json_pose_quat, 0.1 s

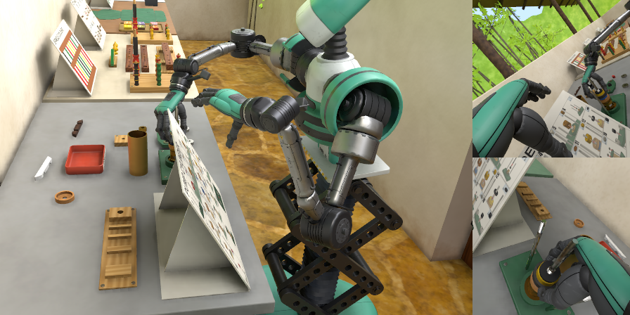R 479 -115 936, -18 22 -96, 78 62 0, 42, tips 15 19 124, 24 77 125, 5 75 124, -10 40 62, -21 39 56. L 410 206 1118, 31 -52 -80, -41 69 -60, 96, tips 15 12 123, 21 -106 124, 4 -106 125, -13 -107 122, -28 -104 102. Base. Camera 584 1169 1536, -20 -86 -46, -98 19 7
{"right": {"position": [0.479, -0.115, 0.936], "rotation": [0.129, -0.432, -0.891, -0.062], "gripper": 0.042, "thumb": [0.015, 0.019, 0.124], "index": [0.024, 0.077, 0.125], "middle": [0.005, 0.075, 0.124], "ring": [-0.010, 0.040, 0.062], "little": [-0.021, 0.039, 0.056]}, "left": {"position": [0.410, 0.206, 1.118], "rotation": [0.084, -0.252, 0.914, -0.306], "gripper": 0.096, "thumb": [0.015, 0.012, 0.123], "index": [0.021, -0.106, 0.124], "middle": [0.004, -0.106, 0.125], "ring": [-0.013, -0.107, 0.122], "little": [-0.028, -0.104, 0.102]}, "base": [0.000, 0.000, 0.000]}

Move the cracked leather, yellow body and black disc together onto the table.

{"right": {"position": [0.479, -0.115, 0.938], "gripper": 0.028, "thumb": [0.017, 0.041, 0.119], "index": [0.022, 0.064, 0.123], "middle": [0.006, 0.063, 0.122], "ring": [-0.010, 0.040, 0.060], "little": [-0.021, 0.040, 0.055]}}
